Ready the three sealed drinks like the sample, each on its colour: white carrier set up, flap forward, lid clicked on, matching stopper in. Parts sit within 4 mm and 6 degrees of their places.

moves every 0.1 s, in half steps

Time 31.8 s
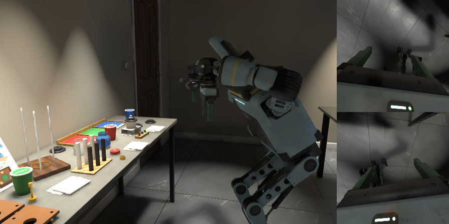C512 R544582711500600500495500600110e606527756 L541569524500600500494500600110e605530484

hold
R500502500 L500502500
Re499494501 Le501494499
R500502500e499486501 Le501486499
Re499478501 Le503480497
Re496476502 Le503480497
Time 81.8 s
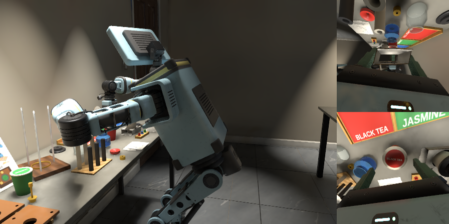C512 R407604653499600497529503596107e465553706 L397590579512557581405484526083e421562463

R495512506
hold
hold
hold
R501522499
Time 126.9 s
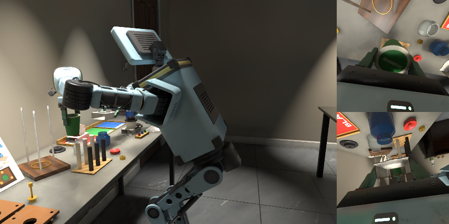C512 R410589628475550417596501472084e480566724 L385579553500600500528500596079e419535481

B520460500
B520461500
B520461500
B519461500
B519461500
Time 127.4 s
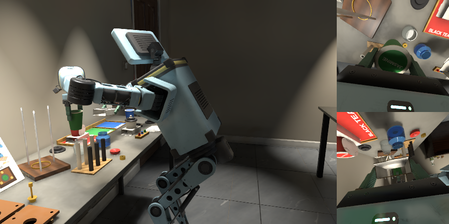C512 R406589651475550417596501472084e476566747 L381580576500600500528500596079e415535504

B519462501
B519464501
B518465500
B516467500
B515469500
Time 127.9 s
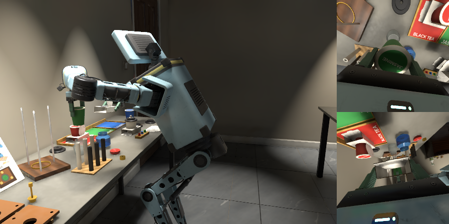C512 R402589672475550417596501472084e472566769 L377580597500600500528500596079e411535526

B515471501
B514472500
B513475500
B511478500
B510480501
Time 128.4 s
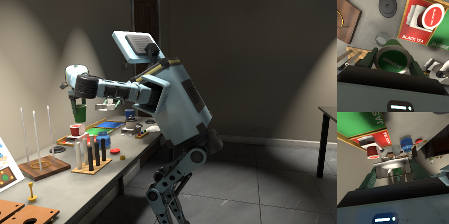C512 R399589687475550417596501472084e469566785 L375580612500600500528500596079e409535541

B508483500
B507486500
B506489500
B504492500
B502495500
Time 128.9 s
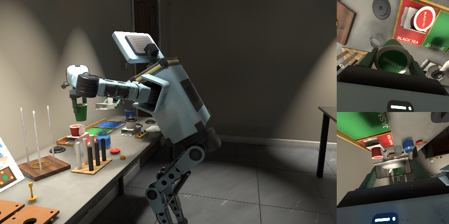C512 R398589694475550417596501472084e467566792 L373580619500600500528500596079e407535549

hold
hold
hold
hold
hold
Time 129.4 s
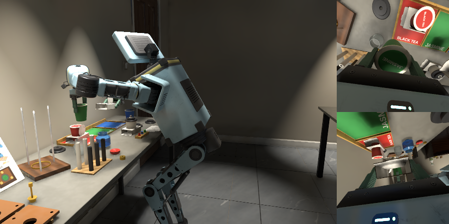C512 R398589694475550417596501472084e467566793 L373580619500600500528500596079e407535550

R481524512504500498500 L493502532
R460552523508500497500 L485504565
R445578531511502497500 L478508593
R440594535513502498500 L475512609
R442602534514502496500 L475514615e456490600
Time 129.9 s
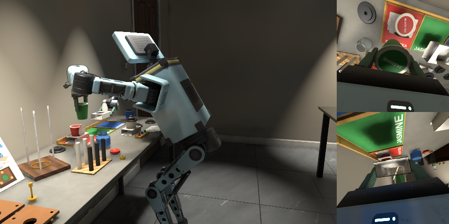C512 R386607701477557421596501472084e463572789 L369582640500600499528501596079e398534565

R447600533513502498500 L475516615e463492604
R453584528510502498500 L475516615e469496609
R464564522507502498500 L475520615
R479532511 L475518615
R495512503503500500500 L476518610
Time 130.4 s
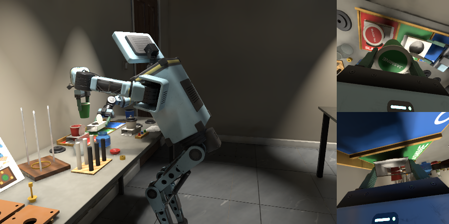C512 R376624706477562425596501471084e457579782 L362587671500600500528500596079e390534595

L480514592501502501500
R500498500 L486510570
L489506539
L496500513500500500500e504494517
L499498499
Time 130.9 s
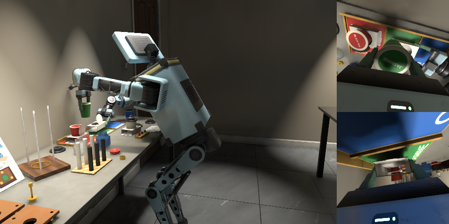C512 R376624706477563426596501471084e457579782 L359590683500600500529500596079e390537612

hold
hold
hold
R483514492497500500500e485504484 L507498528
R468528485496498499500 L516498557
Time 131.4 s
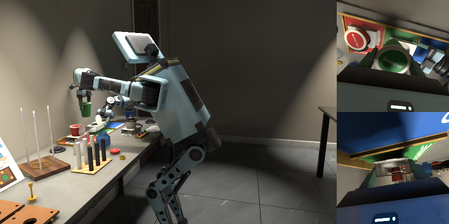C512 R374625705477562425596501472084e456579781 L360589687500600500529500596079e391536614

R474534487 L519498568
R488530495 L517500559
R497516497 L512498535
R500510500 L505498512
R500510500500500497500
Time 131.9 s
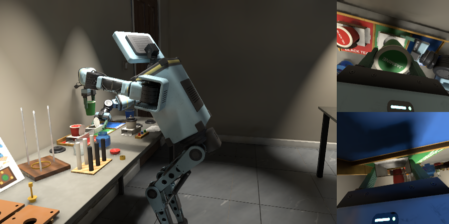C512 R371629704477561424596501472084e453583776 L364589697500600500529500596079e394537626

hold
hold
L496530496500486500500
R500508500500502497500 L497560492500474500500
L507570490501466499500e489528485
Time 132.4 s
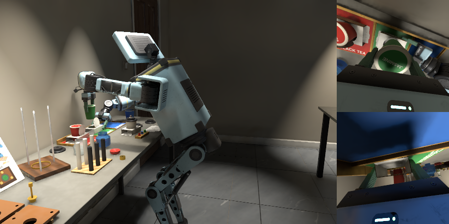C512 R371630704477561424596501471084e453583776 L364598696500600500516500599079e393540625

R499506501 L517564493500460500500e493520483
L519564493500456500500e494522486
L515560495500452500500
L507544495501444499500
L501528499500438500500
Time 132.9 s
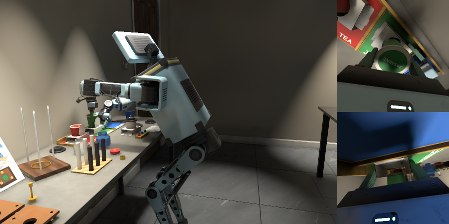C512 R371630704477561424596501471084e453583776 L367613695500600500470500595079e391547622

L499516499500442500500
L500516500500452500500
L500520500500468500500e500504503
L500524500500482500500e500504506
L499516501
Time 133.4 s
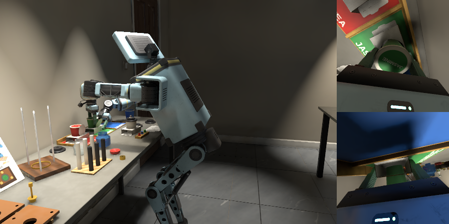C512 R371630704477561424596501471084e453583776 L367618695500600500441500581079e391549622

hold
L500500500500500500500
L500498500
hold
hold
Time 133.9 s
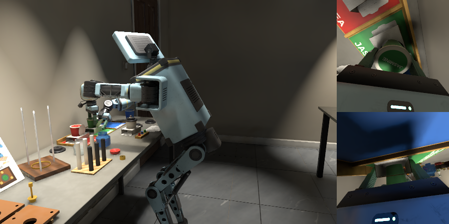C512 R371630704477561424596501471084e453583776 L367619695499600500441500581079e391549622

hold
R503506500 L499498501
L497500503
R504506498 L499502501
L501504501
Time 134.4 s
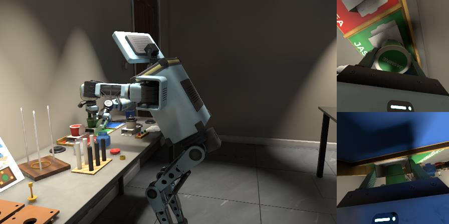C512 R371630704477561424596501471084e453583776 L367619695500600500441500581079e391549623

hold
R504506498500500497514 L500502500500500500515
hold
R503500500 L500500500
L500498500
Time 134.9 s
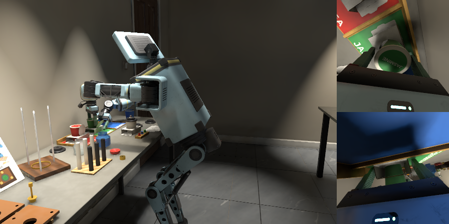C512 R371630704477561424596500471098e453583776 L367619695499600500441500581094e391550623

R503496503 L500492500
R507482519 L500470500
R512468540501500499500 L500444497500502500500
R518456551507502498500 L501426490500508500500
R524452551515504495500 L502426477500518500500
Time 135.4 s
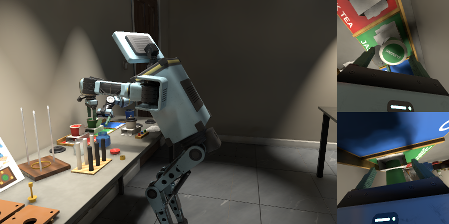C512 R375623712477564427595500470098e457579782 L367606694499600500444500583094e391544621

R531452541532506485500 L507444453500536500500e493464445
R536452529547510478500 L513468428500552500500e490472421
R538446523555514474500 L514482416499560499500
R537444525557516476500e474402493 L514488413499562499500
R538446526557514476500e469408480 L515494414500560500500
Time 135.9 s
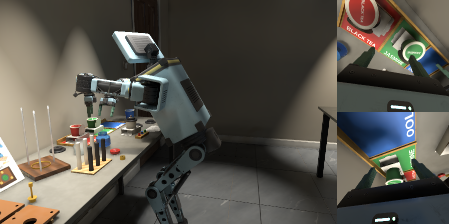C512 R384609721486592464591497459098e455557786 L370599674500600500491500600094e389538601

R541446526555514474500e467414471 L514494416500560500500
R541452523551514476500 L511494424499554499500
R535462521541510481500 L509496439499542499500
R521478513525506487500 L507500466500524500500
L502500489500508500500
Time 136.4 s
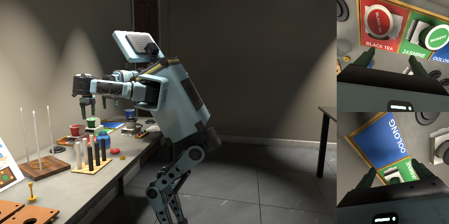C512 R392599726500600500586500450098e448541779 L373598658500600501528499596094e391538583

R501500501501500499500
hold
B499500500
B493501500
B482503500
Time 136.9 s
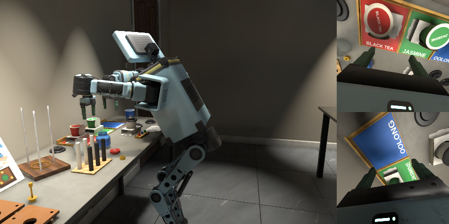C512 R394600725501600500586499450098e449540779 L374599658500600500528500596094e392538582

B469505500
R507496495 B458507500
B448508500
B441509500
B438510500
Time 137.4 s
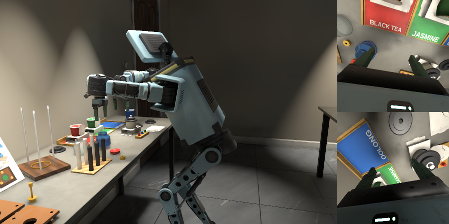C512 R418600714501600500586499450098e471540768 L398598646500600500528500596094e413538572

L503498500 B437510500
B439510500
B444509500
B450508500
B460506500
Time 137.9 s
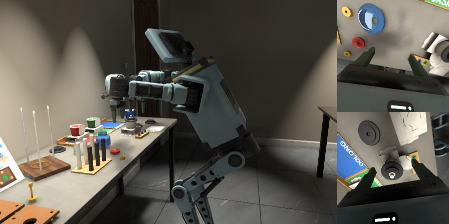C512 R446599700500600500587500450098e499540755 L426598633500600500528500596094e442538559

B472504500
B485503500
hold
hold
hold
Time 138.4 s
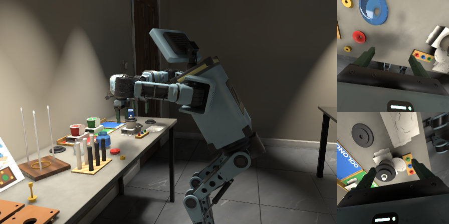C512 R451600698500600500586500450098e507540751 L431598631500600500528500596094e449538555

hold
hold
hold
hold
R521510519500500500512 L513472506514500496500
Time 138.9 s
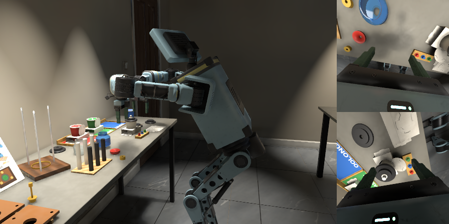C512 R451600698500600500587500450099e507540751 L431598631500600501528499596094e449538555

R543520539 L528440514529500491500
R561528557 L539412519543500488500
R572534567 L544398520552500484500e523498432
R578542572 L544388520556500483500e526498432
R576546568 L542386522556502483500e525506439
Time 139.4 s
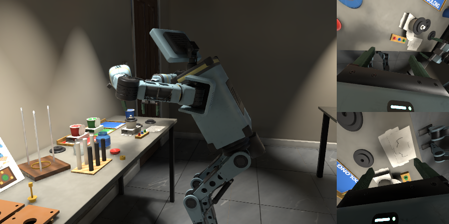C512 R469609715500600500586500450110e524545765 L442572636512589544525455586094e454538540

R572556564 L545386522556502483500e523512448
R564564557 L546392520554500484500e520516456
R548560545 L543408517546500488500e518510465
R533550529 L535434512535500488500
R515530516 L519464509519500493500
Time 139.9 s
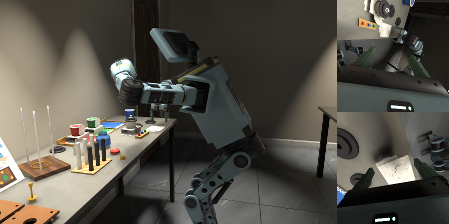C512 R483623726500600499586500450110e541551773 L453548640522562575518422560094e460540529

hold
hold
L500502500
hold
hold
R503520494500498500500
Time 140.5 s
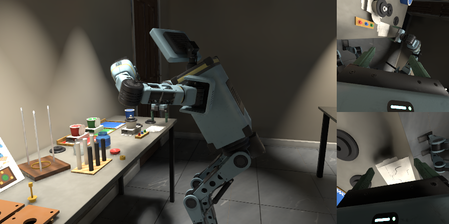C512 R482624727500600500587500450110e542552773 L453548641522562576517421559094e460541529

R504540493
R504546496
R503540497
R500528497
R499520499500500500493e491500498
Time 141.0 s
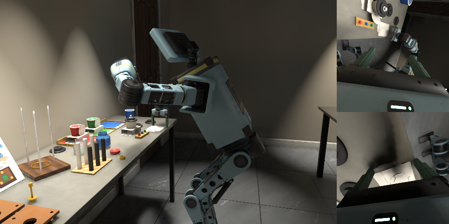C512 R483634725500600500587500450109e540556772 L453548641522562576517421559094e460541529

R496510502
R497506503
hold
hold
hold
R499506501500500497497
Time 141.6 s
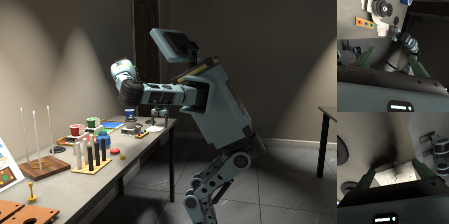C512 R482634726500600500587500451104e539555772 L453548640522562576517421559094e460541529

R497504503498500496500
R496502504495500490500
R496502504494500489500
R497502503494500486497
R497500503492500485500
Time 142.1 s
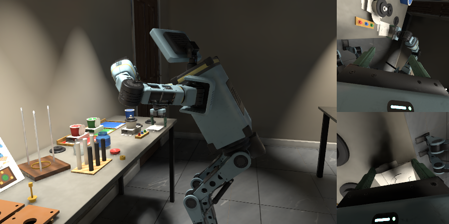C512 R482633726507600496587492451100e538555772 L453548640522562576517421559094e460541529

R497502503491500484500
R496502504492500485497
R497504503494500486500
R497504503494500486497
R497506503492500488500
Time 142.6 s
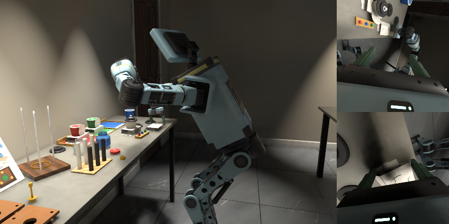C512 R480631727518598490585479451094e534555770 L453548640522562576517421559094e460541529

R497508503495500490497
R497508503497500492500
R497510503497500495497
R497512503499500499500
R500512503501500501497
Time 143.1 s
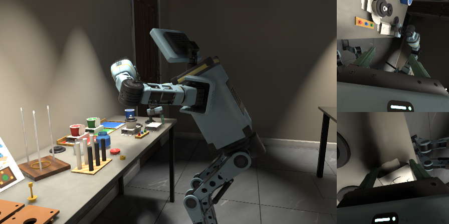C512 R479631727520597488584477452085e533555770 L453548640522562576517421559094e460541529

R500514503503500503500
R500512503503500503497
R500512503503500505500
R501512501505500507497
R500514503506500508500
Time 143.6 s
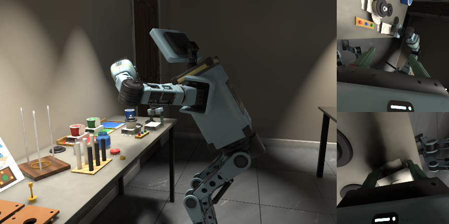C512 R479632728513599493586485451078e534555770 L453548640522562576517421559094e460541529

R500512503506500508497
R500512503506500508500
R499510501505500507497
R499510501503500505500
R500510503502500504497
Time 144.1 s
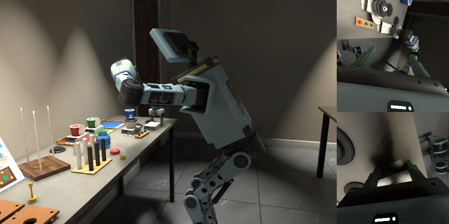C512 R478634728504600498587495450069e536556771 L453548640522562576517421559094e460541529

hold
R501508501500500500497
hold
R501506501500500497500
hold
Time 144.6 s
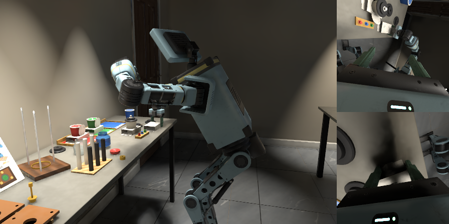C512 R478634728503600498587497451068e537556771 L453548640522562576517421559094e460541529

hold
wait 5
R511506494500500497523
R521506489500500497540
R525506487499500499537e510496504
R521504492
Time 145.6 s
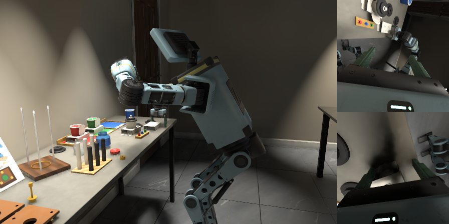C512 R482634726502600498587497451108e538555772 L453548640522562576518421559094e460541529

R512494495
R503486500
R481484510499494504500
R463490518496486510500
R468498506489482512500
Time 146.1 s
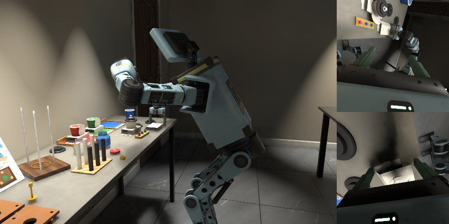C512 R478631728498600496590500457110e539554772 L453548640522562576517421559094e460541529

R481500488482480511500
R490502481479482508500
R493504483481488507500
R497510489488494505500
R498514496
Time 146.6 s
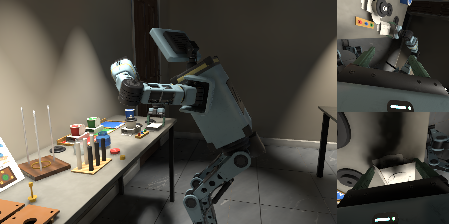C512 R476633724493598481595500467110e542557773 L453548641522562576517421559094e460541529

R500510500
R500504500500500500472
R500500500
R497498500
hold
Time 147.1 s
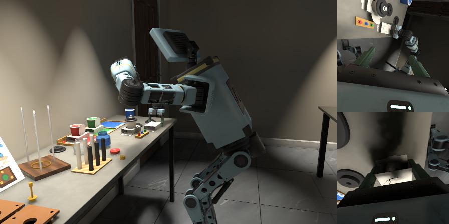C512 R475633724493598481595500467085e542557773 L453548641522562576517421559094e460541529

hold
hold
R500500500500500500496
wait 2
R500470500497500500500 L500500500500500500461
R499438499496500502500e517476508
R495410490483500507500e529468510
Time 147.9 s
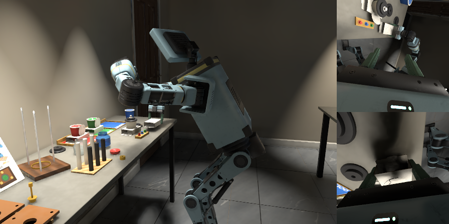C512 R475625724492597478594500467084e544555774 L453548641522562576517421559063e460541529

R493398475471498509500
R481406443462496512500
R472424411461496514500 L500500500
R464442390461496514500
R462452383461496514500e457504488
